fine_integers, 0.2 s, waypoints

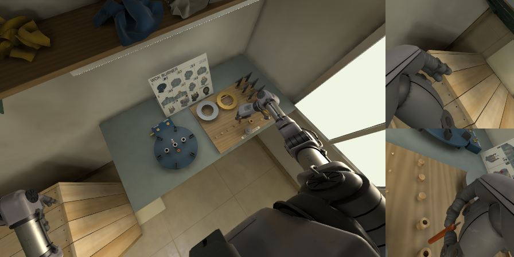R 382 -515 86, 0 0 -100, 50 86 0, 0, tips 15 36 108, 21 53 109, 5 45 64, -12 42 56, -27 39 52. L 410 524 292, -54 21 -82, -84 -13 52, 96, tips 15 12 123, 26 -105 124, 5 -106 125, -16 -106 122, -40 -102 103. Base. Camera 208 -29 943, 31 -19 -93, -53 -85 0
38154,-51453,8576,8153,30298,-61,0,1450,3627,10770,2143,5331,10914,500,4474,6352,-1168,4190,5616,-2739,3857,5187,41032,52383,29221,20503,-19051,-8322,9600,1504,1199,12308,2592,-10544,12443,500,-10621,12530,-1612,-10639,12166,-3973,-10203,10318,0,0,0

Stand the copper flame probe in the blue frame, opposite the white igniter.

39410,-41250,10862,8151,30294,26,0,1636,4365,10460,2043,4617,10482,500,4496,6340,-1157,4205,5582,-2739,3957,5087,41092,52390,29190,20503,-19061,-8298,9600,1500,1196,12309,2592,-10540,12444,500,-10617,12531,-1612,-10639,12166,-3972,-10202,10319,-1,22,2
